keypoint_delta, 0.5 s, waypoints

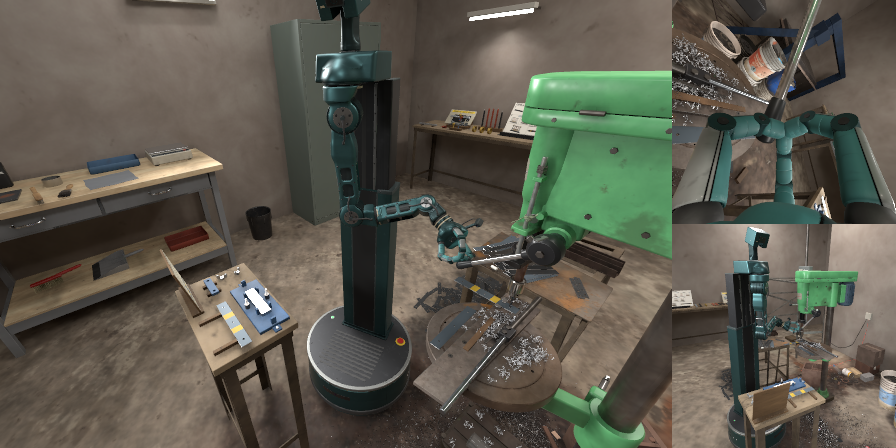R 352 538 741, -3 20 -98, -87 -48 -7, 0, tips 0 -6 133, 7 4 133, -6 4 133. Base. Camera 1503, -2 47 88, 100 4 0

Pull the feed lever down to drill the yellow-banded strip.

R503508495499502500499502500t500508491i484491483m515492483 B500500500
